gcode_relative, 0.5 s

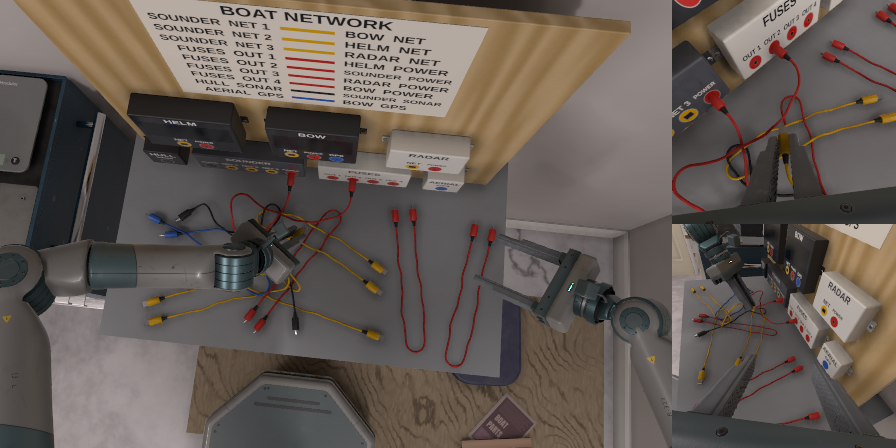R 574 -384 263, 36 72 -59, 89 -45 0, 78. L 611 -1 95, 42 -31 -85, -59 -80 0, 15. Base. Camera 394 -110 1271, 21 2 -98, 11 -99 0

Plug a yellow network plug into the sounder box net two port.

T2 G91 G1 X63.2 Y87.4 Z5.6 A-5.2 B-9.9 C27.1 S0.3
